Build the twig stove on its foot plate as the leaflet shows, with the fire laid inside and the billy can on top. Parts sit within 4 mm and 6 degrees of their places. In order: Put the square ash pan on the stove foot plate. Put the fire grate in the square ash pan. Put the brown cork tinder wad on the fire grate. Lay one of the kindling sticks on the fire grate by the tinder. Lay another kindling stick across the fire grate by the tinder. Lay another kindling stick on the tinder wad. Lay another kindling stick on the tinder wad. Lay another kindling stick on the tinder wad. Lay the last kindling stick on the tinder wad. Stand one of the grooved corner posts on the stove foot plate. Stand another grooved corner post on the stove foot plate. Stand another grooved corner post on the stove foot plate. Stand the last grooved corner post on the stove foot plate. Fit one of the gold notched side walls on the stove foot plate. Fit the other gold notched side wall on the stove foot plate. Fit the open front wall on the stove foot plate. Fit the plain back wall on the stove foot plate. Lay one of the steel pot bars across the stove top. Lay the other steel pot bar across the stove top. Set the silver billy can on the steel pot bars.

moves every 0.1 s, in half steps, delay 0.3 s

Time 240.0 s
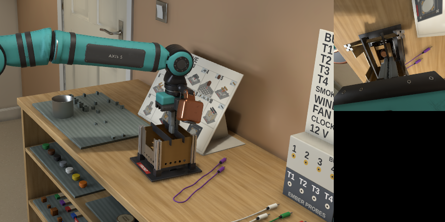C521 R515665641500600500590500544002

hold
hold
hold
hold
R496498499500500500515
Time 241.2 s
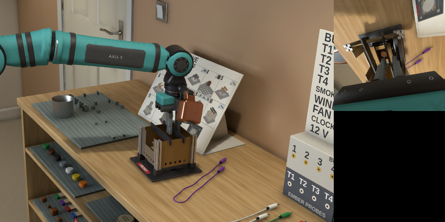C521 R514665641500600500590500544017

R485460512
R466464528500498500500
R446470546
R424476564500496500500
R409480577
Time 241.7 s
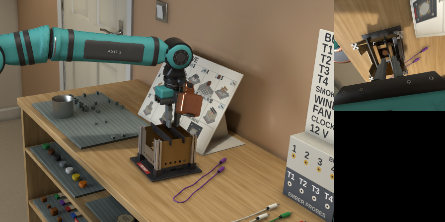C521 R513658643500600500590500544017

R402486587
R398490590500498500540
R396496591502496499540
R394496591502496499540
R394498591502496501540
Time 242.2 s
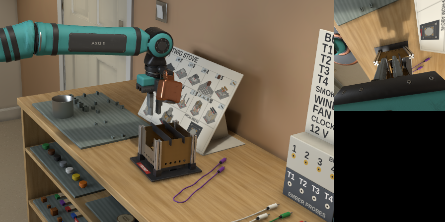C521 R495655659500600499589500546025

R394500591501496502535
R396504591
R397504593
R397504593502498499500
R396506591502496499500
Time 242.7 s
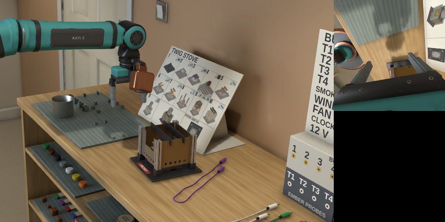C521 R475655676500600499588500548101

R396508591
R396510591502496501500
R396512591
R396512591502496501500
R396514591501496502500
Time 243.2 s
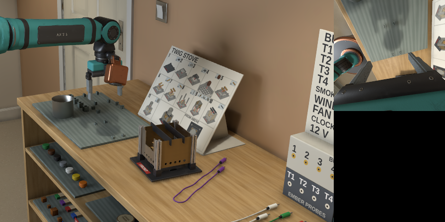C521 R452657697501600499587500550101

R398516590501496502500
R399520592501496502500
R400522590
R403524585502496501500
R413526576
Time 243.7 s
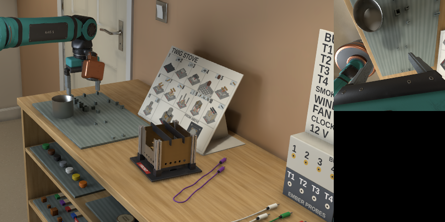C521 R432660714501600499585500552101

R428530563
R447530548
R468528527
R483524513
hold
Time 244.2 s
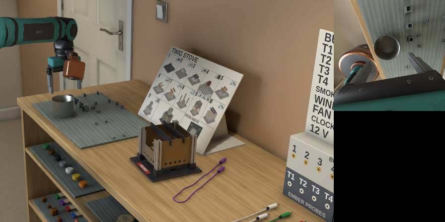C521 R413666731501600500584500554101

hold
hold
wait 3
R503498497
hold
hold
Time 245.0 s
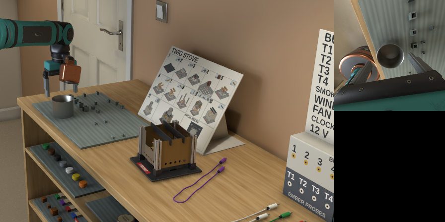C521 R411669733500600500584500554101

hold
R501510498
R501524498
R502542499
R502550499
R499548498
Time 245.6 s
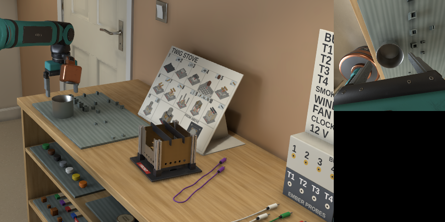C521 R411670733500600500584500554101

R499538498
R499526496
R499518498
hold
hold
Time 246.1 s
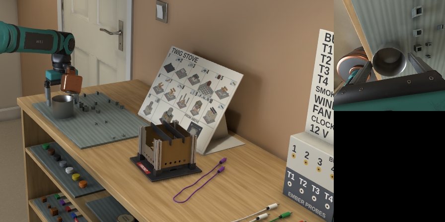C521 R412679733500600500584500554101

hold
R499498498500498500470
hold
hold
hold
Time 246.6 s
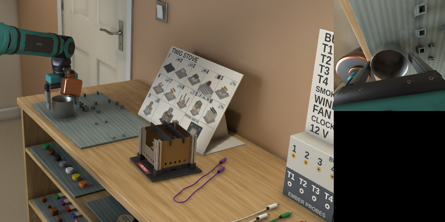C521 R412682733500600500584500554101

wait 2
R501490498
R501480496
R508468490
R516460481500502500500
R534452466
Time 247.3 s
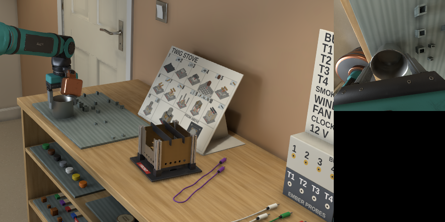C521 R412682733500600500584500554082

R552448448
R572448428500502500500
R583448417500504500500
R589450409
R591450409499504498500
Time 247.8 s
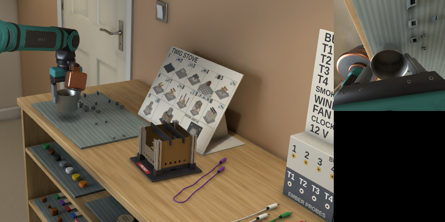C521 R418673727500600500584500554082

R592454406
R594454406499504498500
R594458406
R594460406499504498500
R594462406
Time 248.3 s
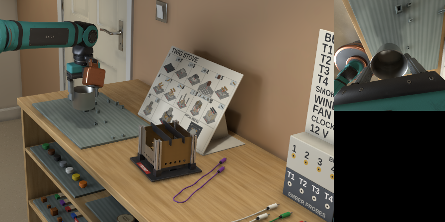C521 R439662707500600501586500552082

R594462404499504498500
R594462404
R594462404498504499500
R594464404498504499500
R596466405
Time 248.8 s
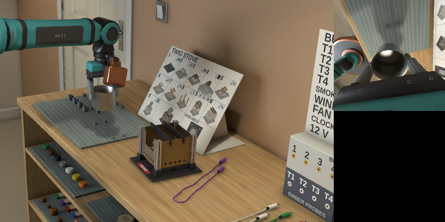C521 R457655689500600501587500550082

R596468405499504498500
R596470405499504498500
R596472403
R596472403498504499500
R596476403498504499500
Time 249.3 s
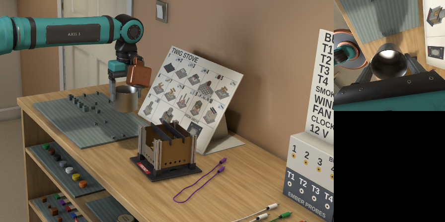C521 R477648670500600501588500548082

R596478405
R590484411499504498500
R581490418
R564500432
R550506449
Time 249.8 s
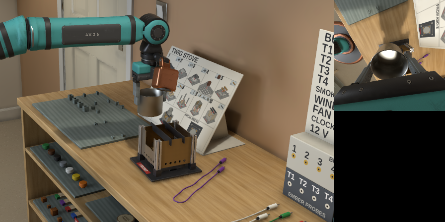C521 R500643648500600501589500545082

R531514469
R514516484
R503512495500502500500
hold
R498500501
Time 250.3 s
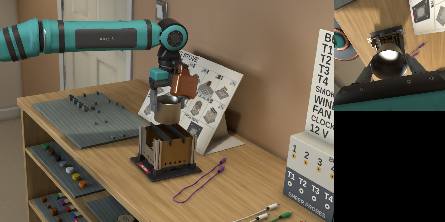C521 R510645638500600500590500545082

hold
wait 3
R494496502
hold
hold
hold
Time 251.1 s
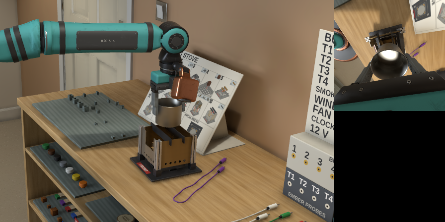C521 R510646638500600501590500544082

hold
R496506499
R496516499499498498500
R496522499
R496522501
R498518501
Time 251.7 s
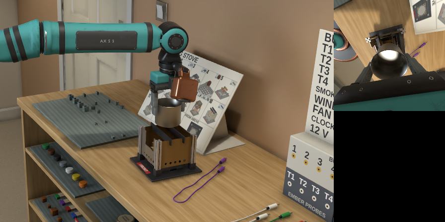C521 R510647638500600501590500544082

R498514501
hold
hold
hold
hold
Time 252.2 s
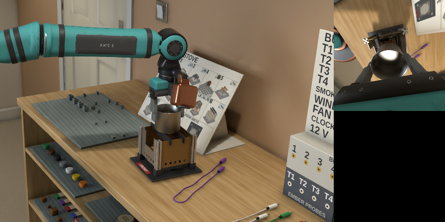C521 R510652638501600500590499545082

R498498499500500500514
hold
hold
hold
R496494501
R496484501
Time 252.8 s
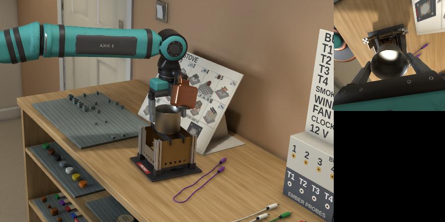C521 R510652638501600500590499545096

R496466499
R498442499
R498420499
R498400501
R498392501
R496400499
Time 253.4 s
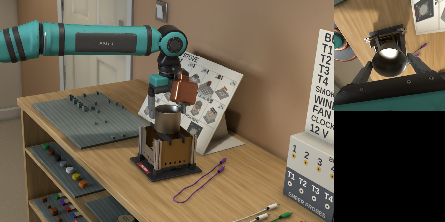C521 R510646638501600500590499545096

R498416499
R498438499
R498456501
R496476501
hold
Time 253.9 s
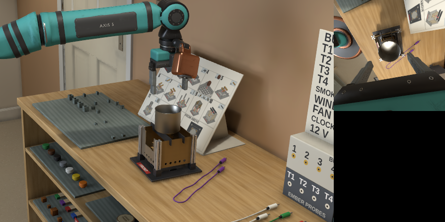C521 R510626638501600500590499545096

R496494499
hold
hold
hold
hold
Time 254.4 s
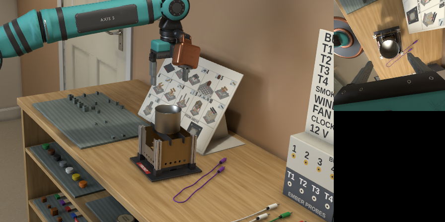C521 R510622638501600500590499545096

hold
hold
hold
hold
hold
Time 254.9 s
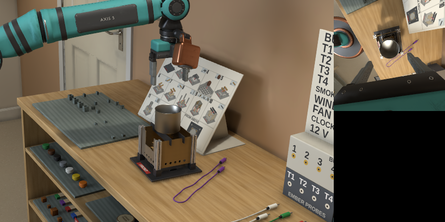C521 R510622638501600500590499545096

hold
hold
hold
hold
hold
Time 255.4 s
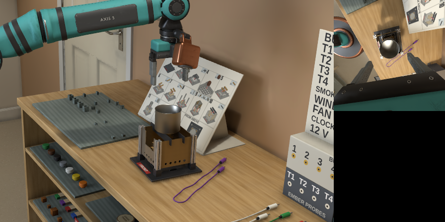C521 R510622638501600500590499545096

done
